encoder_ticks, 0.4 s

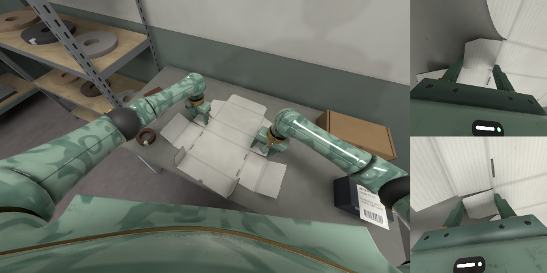R joints 43 43 -59 105 86 -103 -71, 422 -213 28, 3 7 -100, 43 90 7, 68. L joints 63 7 -62 52 86 -101 43, 560 77 28, -3 -7 -100, -44 -90 8, 67. Torso joints 344. Base. Head 6 59. Camera 131 7 584, 51 5 -86, 10 -99 0
2536,2541,1379,3244,3027,873,1238,68,2760,2124,1340,2638,3022,898,2542,67,344,0,0,2048,2114,2719

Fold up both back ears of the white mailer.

2519,2576,1406,3281,3031,917,1211,66,2763,2138,1368,2645,3065,882,2520,66,344,0,0,2048,2116,2718
